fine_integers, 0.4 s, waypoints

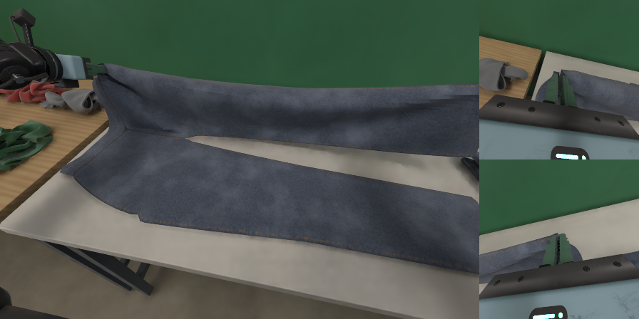R 691 -444 1048, 92 1 -39, 1 -100 -1, 5. L 697 491 1021, 92 -2 -39, -2 -100 -1, 7. Base. Head 10 45. Camera 222 14 1223, 70 12 -71, 17 -98 0
69094,-44413,104758,-26115,-20,-17296,530,69659,49125,102115,26134,-345,17355,693,0,0,0,1743,7866

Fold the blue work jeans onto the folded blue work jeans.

67801,-44536,104461,-26145,17,-17339,673,68411,49316,102104,26152,-300,17397,670,11,0,0,1729,7876
